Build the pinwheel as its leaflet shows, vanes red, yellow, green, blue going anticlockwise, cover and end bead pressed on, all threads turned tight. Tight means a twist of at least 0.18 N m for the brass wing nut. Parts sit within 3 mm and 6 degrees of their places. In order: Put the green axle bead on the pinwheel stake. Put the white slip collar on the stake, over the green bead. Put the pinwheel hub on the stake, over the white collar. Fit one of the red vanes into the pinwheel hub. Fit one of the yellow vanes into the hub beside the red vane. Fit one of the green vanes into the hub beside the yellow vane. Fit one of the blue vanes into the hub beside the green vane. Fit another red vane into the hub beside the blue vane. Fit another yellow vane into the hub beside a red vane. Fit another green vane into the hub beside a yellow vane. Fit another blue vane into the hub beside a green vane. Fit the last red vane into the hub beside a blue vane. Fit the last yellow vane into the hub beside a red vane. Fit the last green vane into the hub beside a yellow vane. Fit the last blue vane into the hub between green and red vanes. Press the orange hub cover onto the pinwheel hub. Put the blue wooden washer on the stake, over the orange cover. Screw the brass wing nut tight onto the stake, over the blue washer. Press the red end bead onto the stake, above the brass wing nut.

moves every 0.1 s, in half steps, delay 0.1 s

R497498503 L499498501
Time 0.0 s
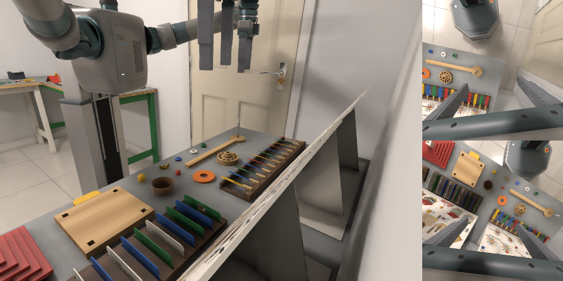C523 R505512373500600500531500595128e425459347 L536525486500600500531500595128e528468570

B503496495
B512486481
B522473464
B529464452
L498502484 B531461448
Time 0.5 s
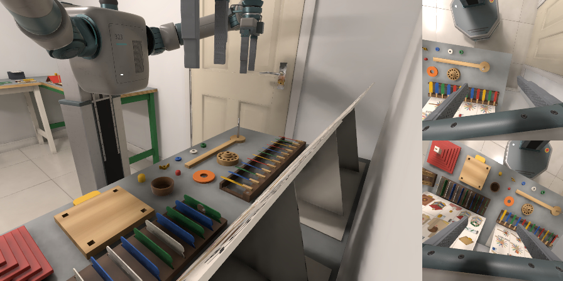C523 R499511358500600499538501593128e420459339 L538524468500600499538501593128e534468556

B528464452
B520474465
B509487483
R499486521
hold
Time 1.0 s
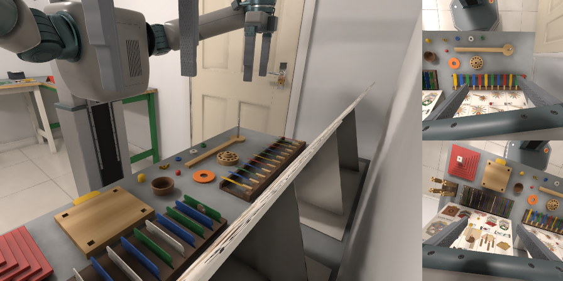C523 R484513326500600501549499587128e401459317 L537525430500600501549499587128e546468516

hold
hold
hold
hold
hold
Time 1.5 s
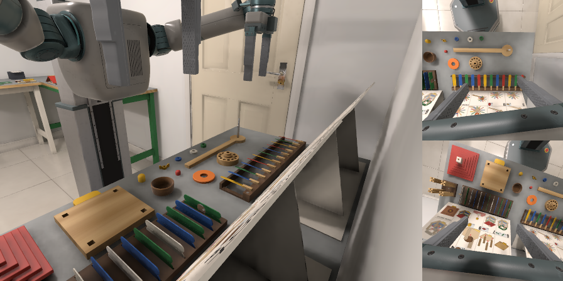C523 R485513327499600501549500587128e402459317 L537525431500600500549500587128e546468516

hold
hold
hold
hold
hold
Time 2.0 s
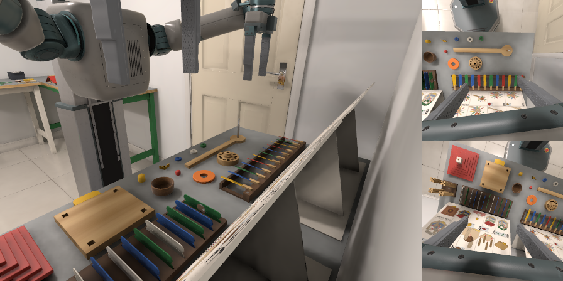C523 R485512328500600500549500587128e402459317 L537525432500600500549500587128e546468516

R476512505500500500490 L482514507500500500491
R452528507500500500470 L465534513500500500474
R418552507 L440560522
R391570509500500500480 L418580527500498500482
R373582511e384560477 L406596532
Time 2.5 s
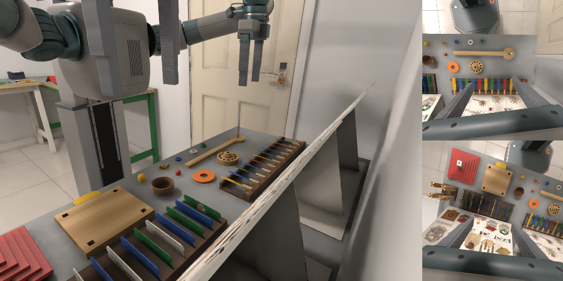C523 R477518328500600500549500587083e396462315 L532531434500600500549500587088e547470517

R366586512500500500481e375564483 L399602533500498500482
R366586512e374568490 L396606536
R372584512500500500491 L395606535499500501483
R391572512 L396610536e507554476
R418554510 L400612534500500503492e505564466
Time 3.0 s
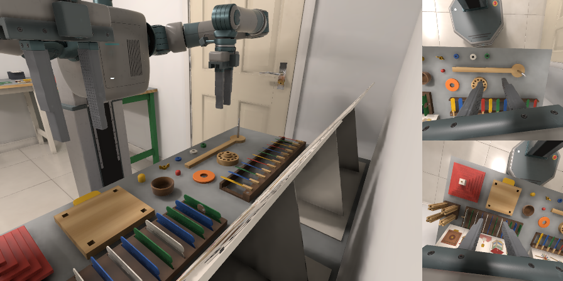C523 R451536330500600500549500587050e370475312 L511552440501600500548500588049e549480516

R452530507 L416618530e505574466
R477514506 L435620524
L459606516
L476582510
L489550506
